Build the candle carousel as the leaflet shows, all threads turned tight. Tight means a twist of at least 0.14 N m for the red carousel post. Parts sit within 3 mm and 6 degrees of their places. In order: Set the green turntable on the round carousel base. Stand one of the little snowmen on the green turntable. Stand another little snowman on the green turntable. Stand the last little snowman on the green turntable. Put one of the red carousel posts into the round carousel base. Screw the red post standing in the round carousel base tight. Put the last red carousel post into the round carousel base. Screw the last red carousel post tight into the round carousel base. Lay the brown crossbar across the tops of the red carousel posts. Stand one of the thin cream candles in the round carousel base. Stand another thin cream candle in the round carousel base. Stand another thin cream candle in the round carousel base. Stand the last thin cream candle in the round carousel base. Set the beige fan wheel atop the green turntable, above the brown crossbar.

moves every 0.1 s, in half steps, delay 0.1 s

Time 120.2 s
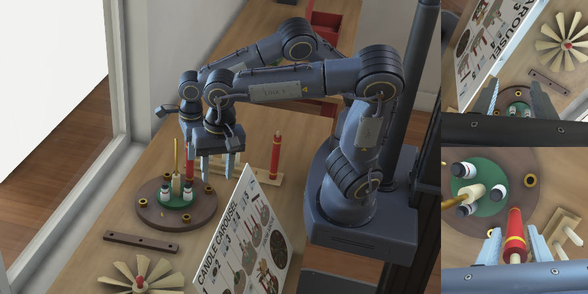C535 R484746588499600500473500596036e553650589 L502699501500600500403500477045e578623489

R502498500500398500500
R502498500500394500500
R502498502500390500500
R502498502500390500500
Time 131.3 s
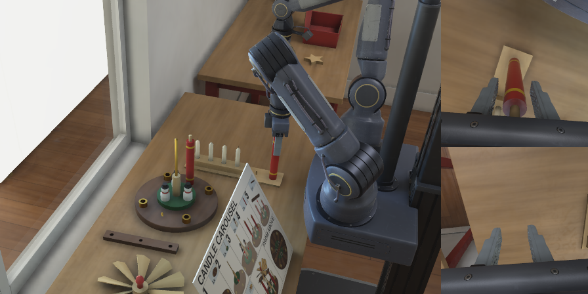C535 R554718673500600500470500404036e617623643 L550749602500600500498500400045e533642543

L502498498500500500460
L500498498500500500460
L500498498500500500461
hold
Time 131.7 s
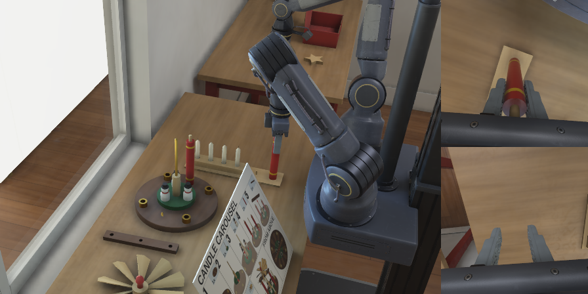C535 R554718673500600500470500404036e617623643 L550749602500600500498500400025e533642543

hold
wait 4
L502476498
L498454496
L482442484500494500500
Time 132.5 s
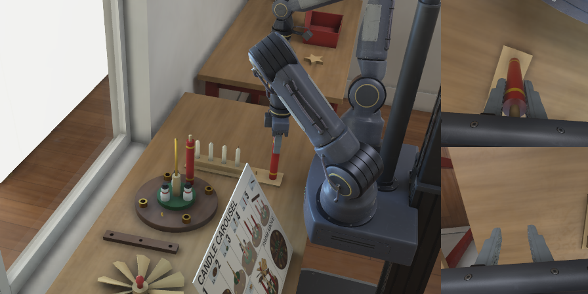C535 R554718673500600500470500404036e617623643 L550747602500600500497500400024e533641542

L465448469500486500500e501480442
L439460449500476500500e499482426
L421474435500472500500e499486422
L413482427500468500500e503488424
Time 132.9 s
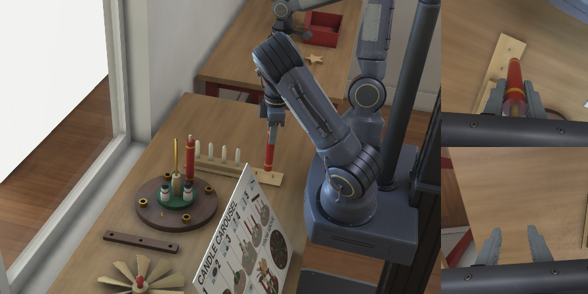C535 R554718673500600500470500404036e617623643 L543737596500600500507500400024e534637530

L413484427500468500500e507490430
L415486427500468502500e509492436
L415484427500468502500
L415484423500468500500
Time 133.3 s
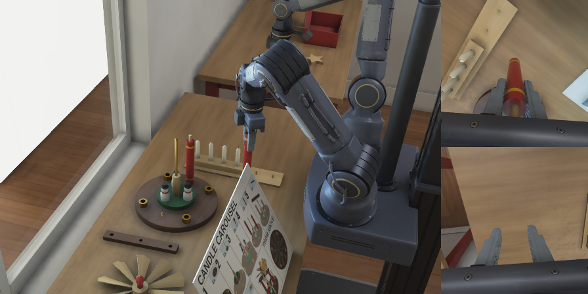C535 R554718673500600500470500404036e617623643 L524734581500600500529500404024e536634515

L415486421500466500500
L415490423500466500500
L415494425500468502500
L411498433498468502500
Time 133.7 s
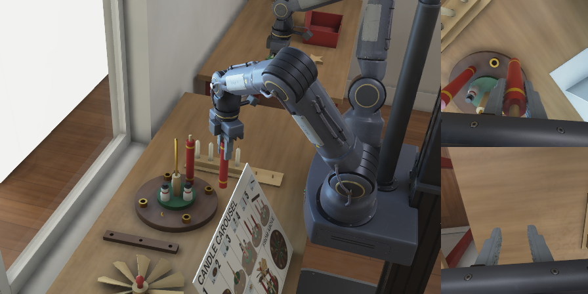C535 R554718673500600500470500404036e617623643 L506731565501600501551500414024e538634505

L405504442498466500500
L399514452500464500500e458534495
L395520462500466502500
L396526474500468502500
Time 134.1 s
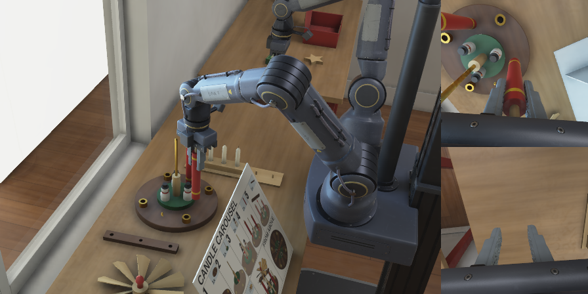C535 R554718673500600500470500404036e617623643 L486732553501600500571500429024e534637502

L404528486500470502500
L434534493500478502500
L466534497500488502500
L490522500
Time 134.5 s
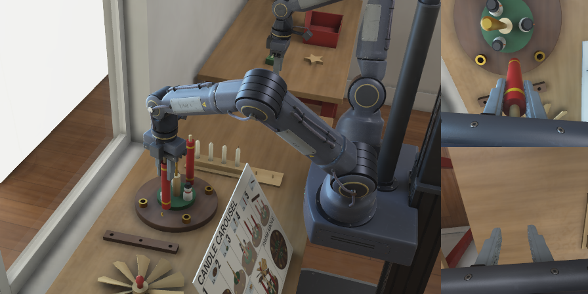C535 R554718673500600500470500404036e617623643 L467738549500600500584500445024e523646505

L500506500500498500500
hold
L502498500
hold
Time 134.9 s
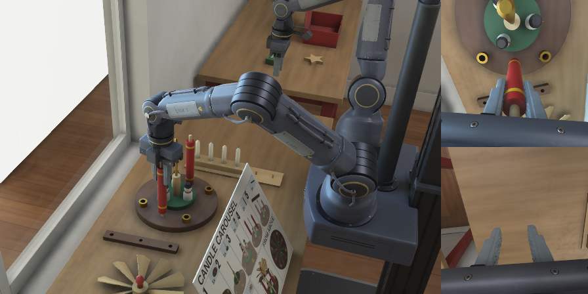C535 R554718673500600500470500404036e617623643 L466741549500600500585500447024e522648506

hold
hold
hold
L502498500
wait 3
L502500498
L500502498
L500506498
L500508498
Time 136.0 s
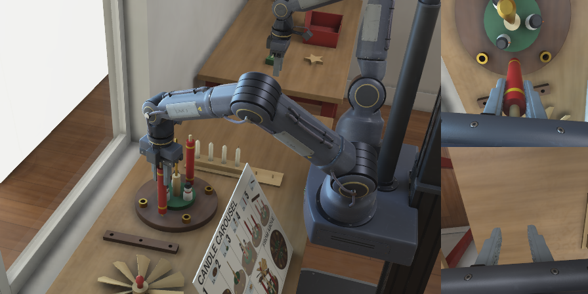C535 R554718673500600500470500404036e617623643 L466742549500600500585500447024e522648506

L502508498
L502508500
L502506500
L502504500
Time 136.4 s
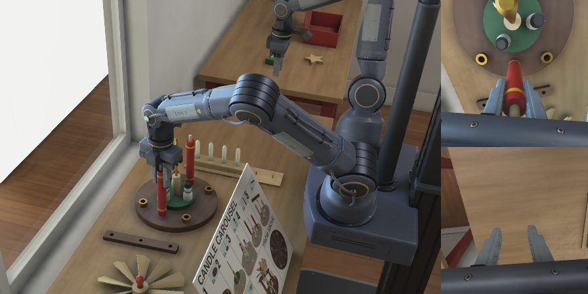C535 R554718673500600500470500404036e617623643 L466744549500600500585500447024e521649506

L502502498
L502502498
hold
hold
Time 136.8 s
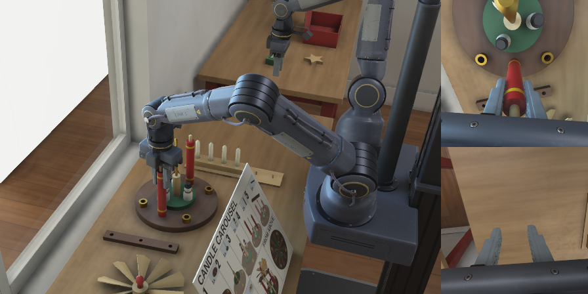C535 R554718673500600500470500404036e617623643 L466745549500600500585500447024e521649506

L502500500500546502500
L502500500500592502500e490518478
L502500500500610502500
L502500500502614502500
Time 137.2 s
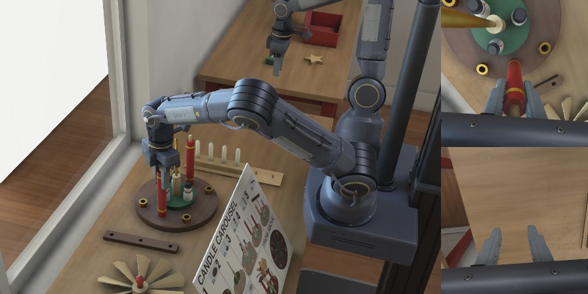C535 R554718673500600500470500404036e617623643 L466745549500600500557500418024e520651504

L502500500502614502500
L502500500502616502500
L502500500502616500500e488524476
L502500500502612500500
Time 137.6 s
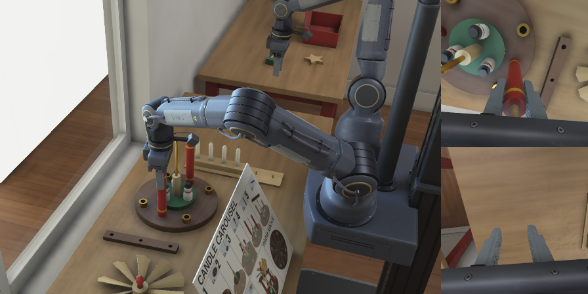C535 R554718673500600500470500404036e617623643 L466745549500600500479500402024e518654500

L502500500502614500500
L502500500502612500500
L502500500504612500500e490528478
L502500500502614500500
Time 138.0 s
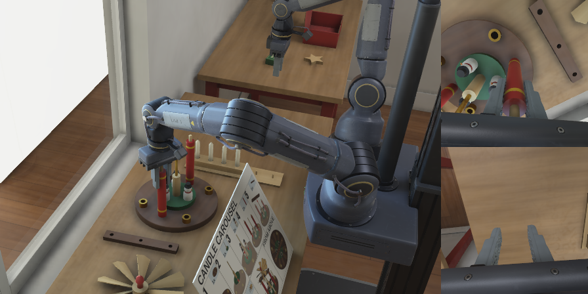C535 R554718673500600500470500404036e617623643 L466745549500600499414500448024e517658497

L502500500502614500500
L502500500502616498500
L502500500502614498500e490528484
L502500500502612498500
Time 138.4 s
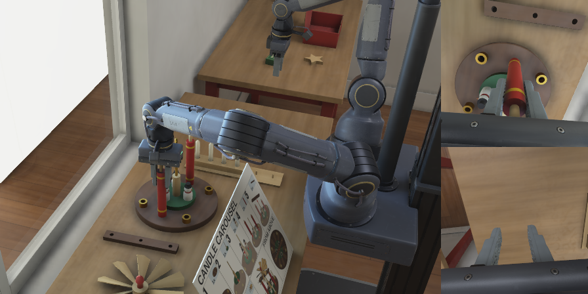C535 R554718673500600500470500404036e617623643 L466745549500600499404500527024e515663493

L502500500502614498500
L502500500502608498500e492526488
L502500500502584498500
L502500500502556498500
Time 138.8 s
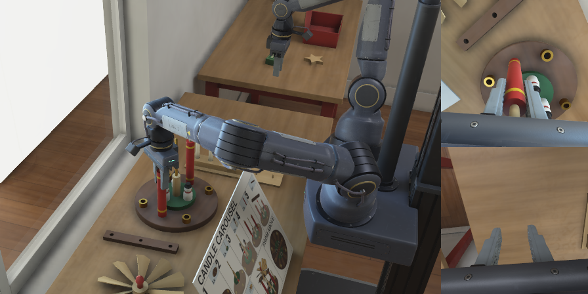C535 R554718673500600500470500404036e617623643 L466745549500600500451500587024e514667490

L502500500502540498500
L502500500500538498500
L502500500500538498500
L502500500500542498500
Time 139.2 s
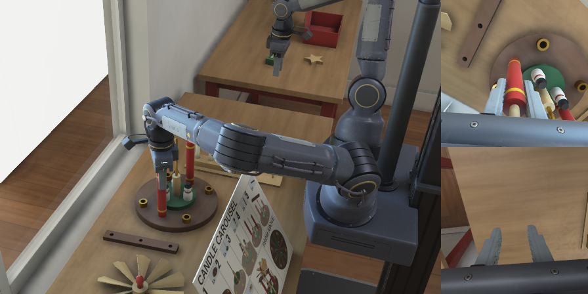C535 R554718673500600500470500404036e617623643 L466745549500600500480500598024e513669489

L502500500500568498500e494520494
L502502500500594498500
L502502500500610498500
L502502500500606498500e494522494
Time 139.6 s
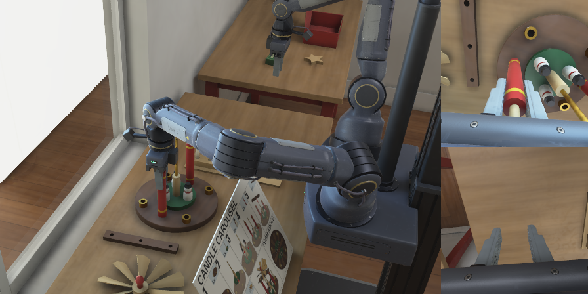C535 R554718673500600500470500404036e617623643 L466745549500600500532500595024e513672488

L502502500500570498500
L502500500500528498500
hold
hold
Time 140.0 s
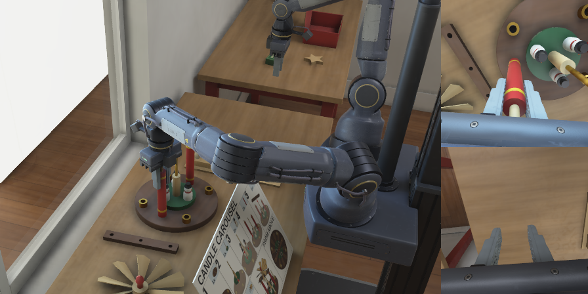C535 R554718673500600500470500404036e617623643 L466745549500600500568500573024e512674487

L502502500500498498512
hold
hold
hold
L502498500500500500500
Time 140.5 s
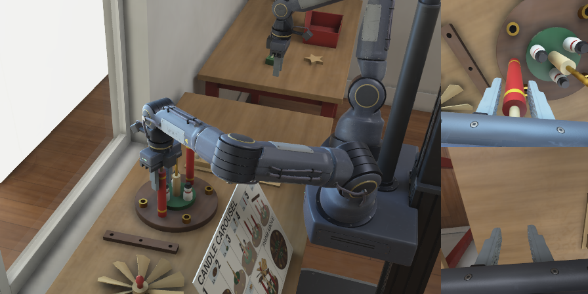C535 R554718673500600500470500404036e617623643 L466745549500600500568500574036e512674487

hold
L502496498500492500500
L502498498500456500500
L502498500500416500500e502490506
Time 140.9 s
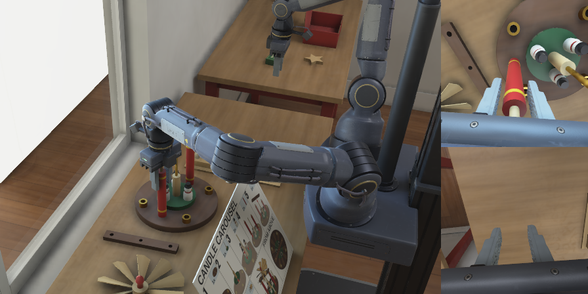C535 R554718673500600500470500404036e617623643 L466745549500600500564500577036e512674487

L502498500500394500500
L502500498500390500500
L502498500500392500500e504482508
L502498500500392500500
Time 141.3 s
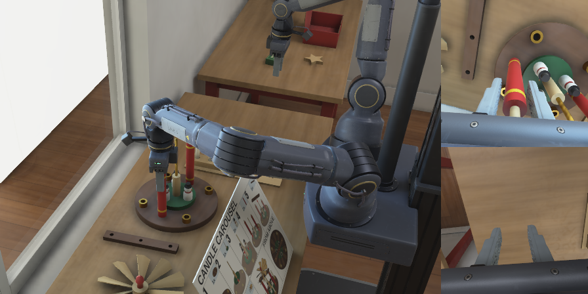C535 R554718673500600500470500404036e617623643 L466745549500600500495500600036e513671489

L502498500500392500500
L502498498500390500500e506482508
L502498500500392500500
L502500500500392500500
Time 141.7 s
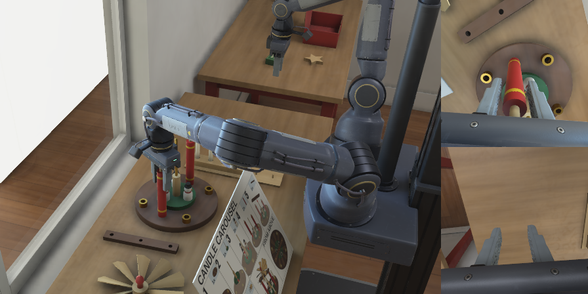C535 R554718673500600500470500404036e617623643 L466745549500600500426500567036e514667490

L500498500500390500500e506482512
L502498500500392500500
L502498498500390500500
L502498498500392500500
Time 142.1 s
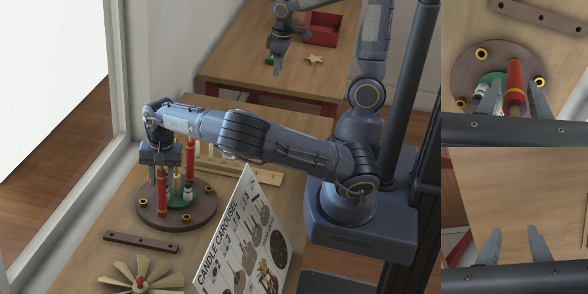C535 R554718673500600500470500404036e617623643 L466745549500600500400500496036e515663493

L502500500500388500500e504484514
L502498500500390500500
L502498498500390500500
L502498498500390500500
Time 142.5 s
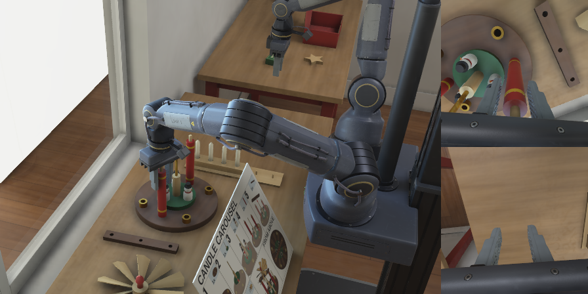C535 R554718673500600500470500404036e617623643 L466745549499600500433500426036e517658496

L502500500500390500500e506486516
L500498500500390502500
L502498498500392500500
L502498500502390500500
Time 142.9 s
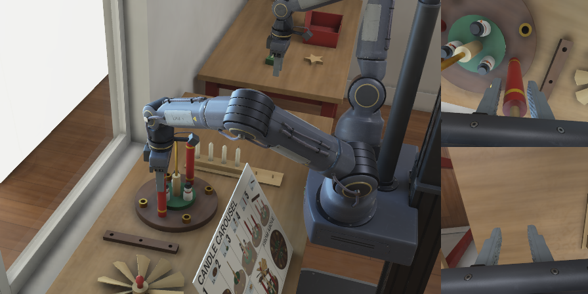C535 R554718673500600500470500404036e617623643 L465745549499600499504499400036e518655500

L502500500502388500500e506488518
L502498498500388500500
L502498500500392500500
L502498500500390500500
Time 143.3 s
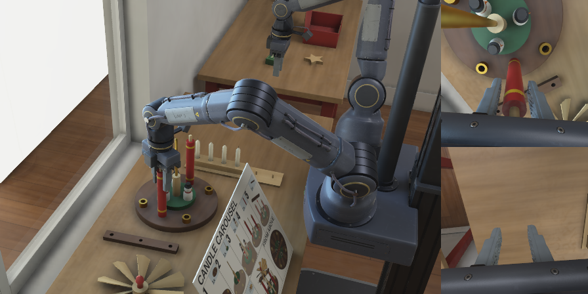C535 R554718673500600500470500404036e617623643 L466745549500600500575500433036e520651504

L502498498500392500500e506490520
L502498498500392500500
L502498500500388500500
L502498500500390500500
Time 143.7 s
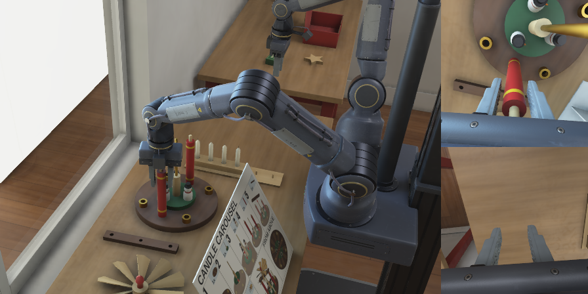C535 R554718673500600500470500404036e617623643 L466745549500600500600500506036e521648509

L502498500500390500500e506490522
L502498498500400502500
L500500498500434502500
hold
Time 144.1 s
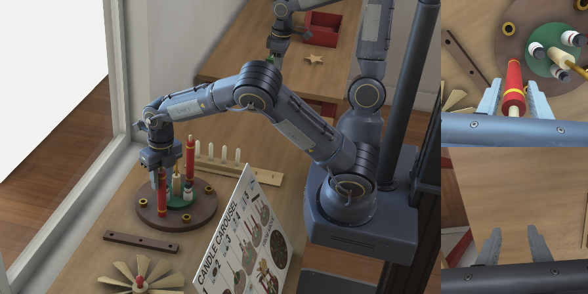C535 R554718673500600500470500404036e617623643 L466745549500600500570500571036e523646514

L502500500500496500500
hold
L502498498500500500464
hold
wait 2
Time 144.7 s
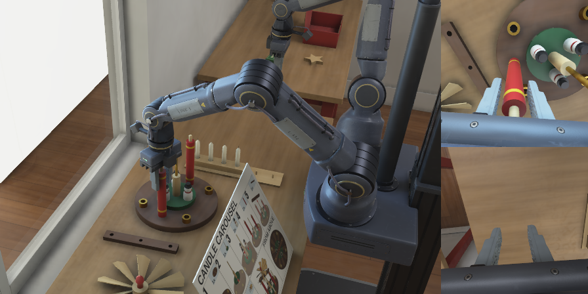C535 R554718673500600500470500404036e617623643 L466745549500600500566500575036e523645515

hold
hold
L502498500500508500500
L502498500500544500500
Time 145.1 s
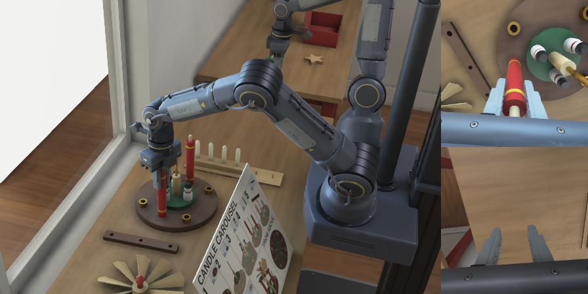C535 R554718673500600500470500404036e617623643 L466745549500600500567500575024e523645515

L502498500500584500500
L502498500500604500500
L502500500500608500500
L502500500500610500500
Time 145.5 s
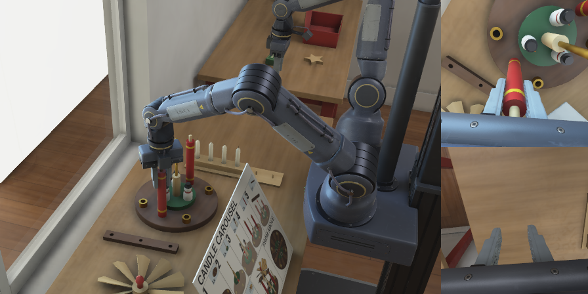C535 R554718673500600500470500404036e617623643 L466745549500600500597500525024e522647512

L502500500500610500500
L502500500500608500500
L502500500500608500500e488520474
L502500500500610500500
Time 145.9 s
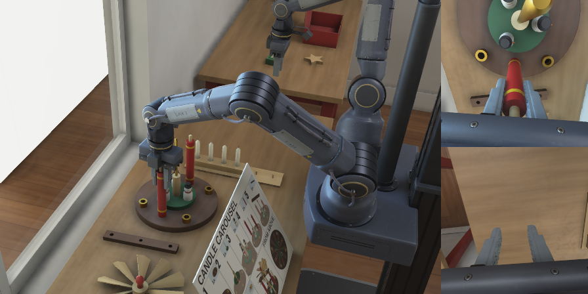C535 R554718673500600500470500404036e617623643 L466745549500600500586500450024e521649508

L502500500500612500500
L502500500500610500500
L502500500500610500500
L502500500500608500500e490520480
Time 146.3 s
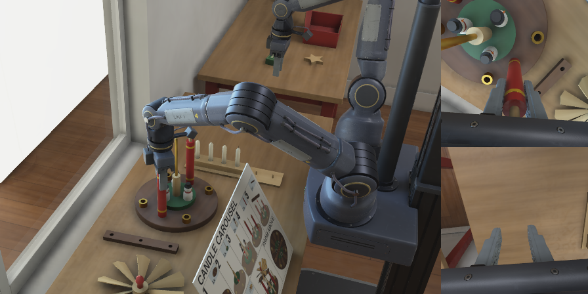C535 R554718673500600500470500404036e617623643 L466745549500600500525500403024e519652503

L502500500500610500500
L502500500500610500500
L502500500500612500500e490522482
L502500500500610500500
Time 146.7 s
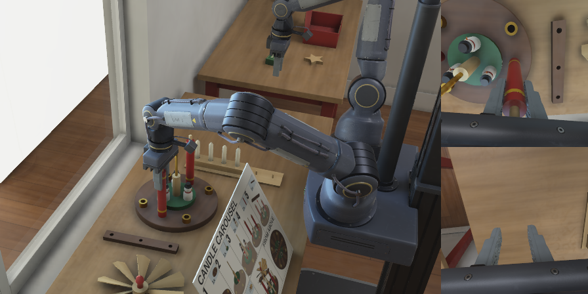C535 R554718673500600500470500404036e617623643 L466745549500600500448500414024e518656499

L502500500500608500500
L502500500500608500500e490522484
L502500500500610500500
L502500500500610500500
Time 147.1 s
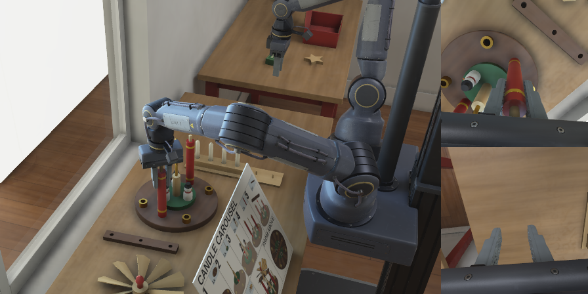C535 R554718673500600500470500404036e617623643 L466745549500600500403500476024e516660495

L502500500500610500500e492524486
L502500500500612500500
L502500500500610500500
L502500500500610500500e492524488
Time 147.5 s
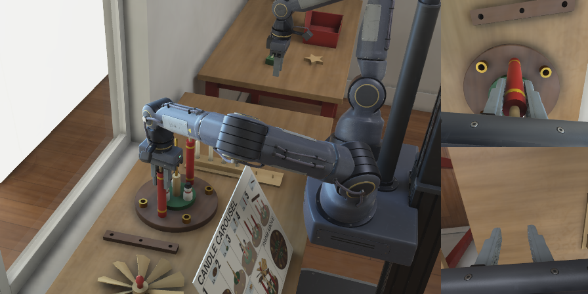C535 R554718673500600500470500404036e617623643 L466745549500600500415500552024e515664492

L502500500500608500500
L502500500500610500500
L502500500500610500500
L502500500500610500500e494524490
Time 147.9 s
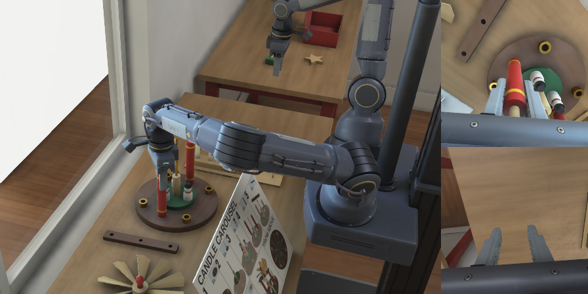C535 R554718673500600500470500404036e617623643 L466745549500600500477500597024e513668490

L502500500500610500500
L502500500500608500500
L502500500500602500500e494522492
L502500500500568500500
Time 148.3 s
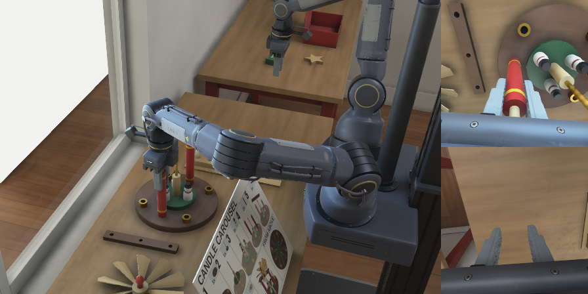C535 R554718673500600500470500404036e617623643 L466745549500600500552500585024e513672488

hold
L502500500500504500500
hold
hold
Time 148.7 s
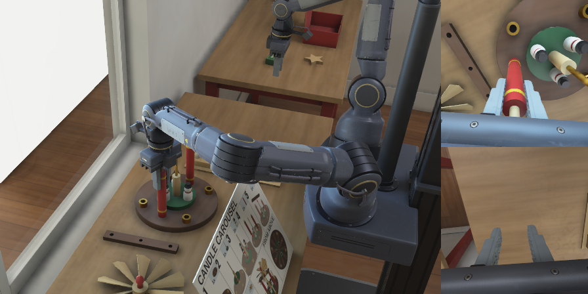C535 R554718673500600500470500404036e617623643 L466745549500600500568500573024e512674487

L502500500500500500512
hold
hold
hold
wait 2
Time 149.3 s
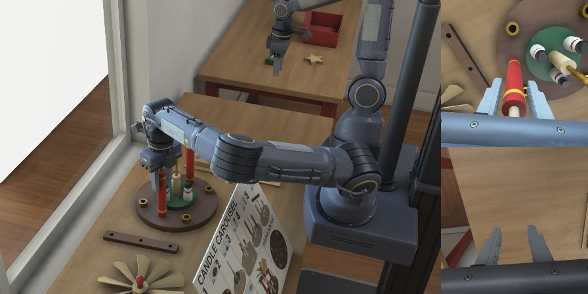C535 R554718673500600500470500404036e617623643 L466746549500600500568500573036e512674487

L502498498500492500500
L502498498500456500500
L502498500500416500500
L502498500500394500500e504484508
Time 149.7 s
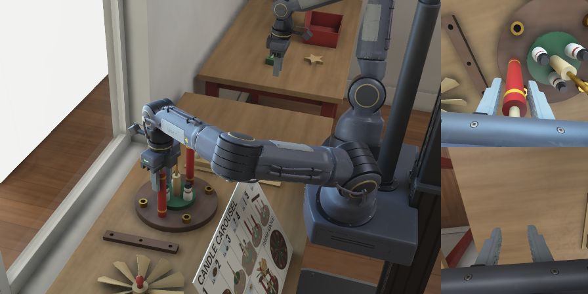C535 R554718673500600500470500404036e617623643 L466746549500600500552500585036e512674488

L502498500500390502500
L500498498500390502500
L502496500500390500500e504482510
L502498498500388500500
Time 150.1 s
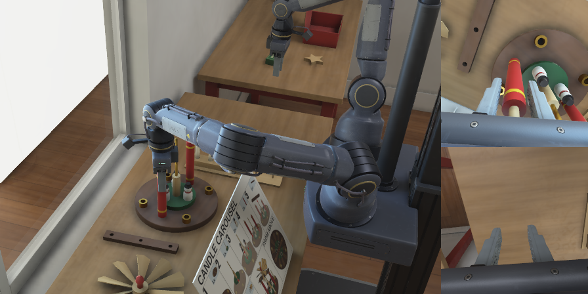C535 R554718673500600500470500404036e617623643 L466746549500600500476500597036e513669489

L502498500500392500500
L502500500500392500500e504484512
L502498500500392500500
L502498498500390500500
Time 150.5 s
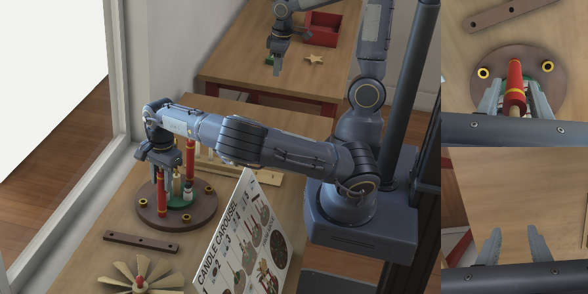C535 R554718673500600500470500404036e617623643 L466746549500600500415500552036e514665492

L502498500500388500500e504484514
L502500500500390500500
L502498500500392500500
L500498498498390500500
